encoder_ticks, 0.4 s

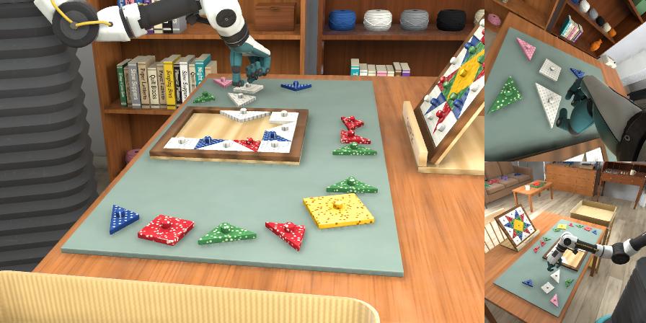R joints 29 7 77 33 -79 -45, 567 -209 52, 0 0 -100, 72 70 0, 10, tips 18 29 107, 18 66 108, 6 44 74, -10 40 65, -22 40 58. Torso joints 361. Base. Camera 332 -1500 414, 15 91 -39, 98 -18 -3
2382,2129,2928,2418,1151,1537,10,18,29,107,18,66,108,6,44,74,-10,40,65,-22,40,58,361,0,0,2048

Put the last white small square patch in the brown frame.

2477,2006,2783,2361,1139,1409,10,18,29,107,18,66,108,6,44,74,-10,40,66,-21,39,60,361,0,0,2048
